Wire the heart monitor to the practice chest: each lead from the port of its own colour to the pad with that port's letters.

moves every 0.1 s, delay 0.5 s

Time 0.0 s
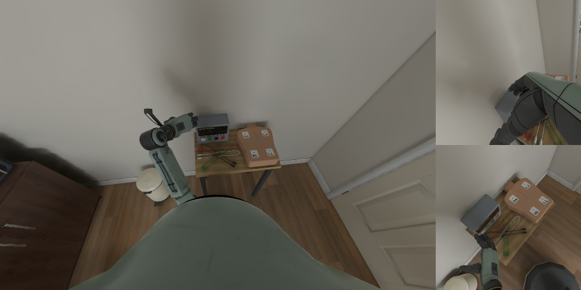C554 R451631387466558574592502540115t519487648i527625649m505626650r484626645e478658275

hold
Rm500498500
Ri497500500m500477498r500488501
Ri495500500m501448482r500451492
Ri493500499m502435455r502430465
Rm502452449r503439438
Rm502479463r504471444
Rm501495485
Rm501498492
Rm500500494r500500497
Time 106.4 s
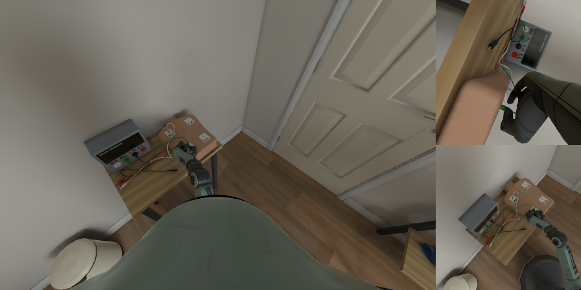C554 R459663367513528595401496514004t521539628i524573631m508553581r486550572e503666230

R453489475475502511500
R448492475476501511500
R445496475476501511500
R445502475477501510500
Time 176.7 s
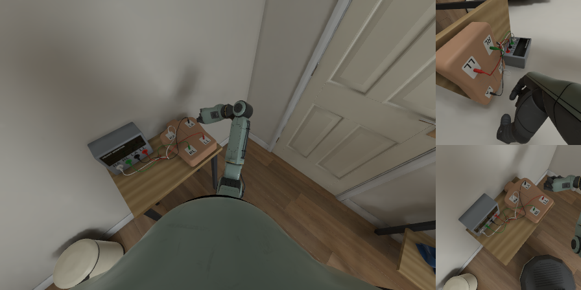C554 R486641405477554581405508469024t522527629i522586631m508553590r486549579e512648299

hold
hold
hold
hold
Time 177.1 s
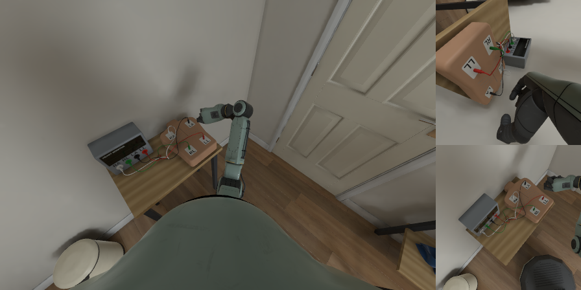C554 R486641405477554581405508469024t522527629i522586631m508553590r486549579e512648299

hold
hold
hold
hold
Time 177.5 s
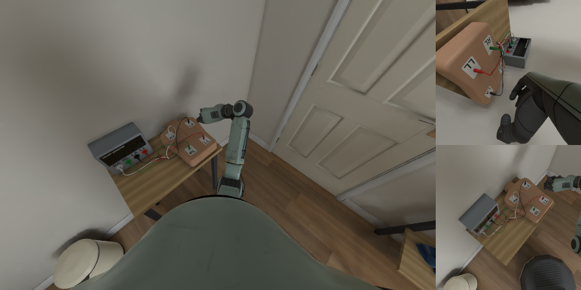C554 R486641405477554581405508468024t522527629i522586631m508553590r486549579e512648299

done
